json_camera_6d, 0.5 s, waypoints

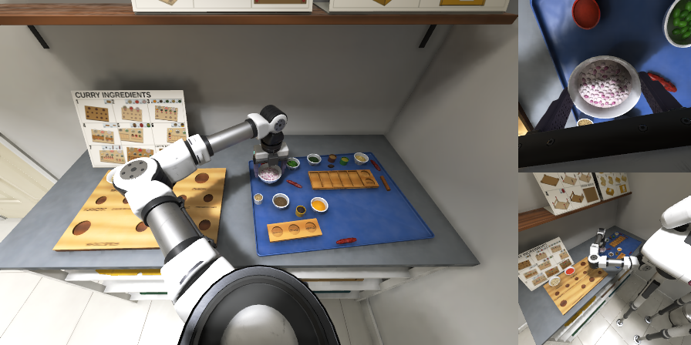R 39 -2 701, 0 68 74, 98 -13 12, 88. Base. Head 0 48. Camera 577, 0 -67 -74
{"arm": {"position": [0.039, -0.002, 0.701], "rotation": [-0.182, -0.724, 0.665, 0.983, -0.133, 0.124], "gripper": 0.088}, "base": [0.000, 0.000, 0.000], "head": [0.000, 0.837]}

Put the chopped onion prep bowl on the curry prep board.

{"arm": {"position": [-0.040, -0.042, 0.659], "rotation": [-0.211, -0.721, 0.660, 0.978, -0.154, 0.144], "gripper": 0.082}, "base": [0.000, 0.000, 0.000], "head": [-0.002, 0.837]}
